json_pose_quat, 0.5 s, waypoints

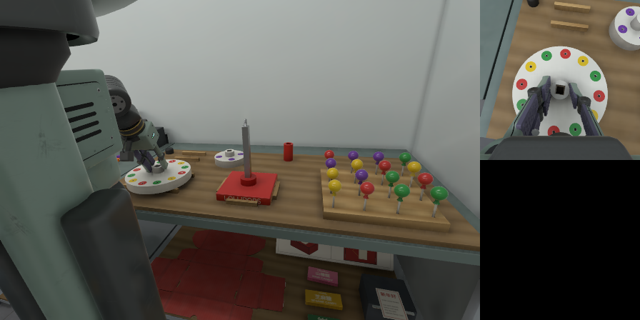R 616 88 78, 52 0 -86, 0 -100 0, 33. Base. Camera 6 -255 335, 92 14 -38, 12 -99 -6
{"arm": {"position": [0.616, 0.088, 0.078], "rotation": [0.001, -0.963, 0.001, -0.268], "gripper": 0.033}, "base": [0.000, 0.000, 0.000]}

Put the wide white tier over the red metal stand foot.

{"arm": {"position": [0.597, -0.035, 0.229], "gripper": 0.020}}
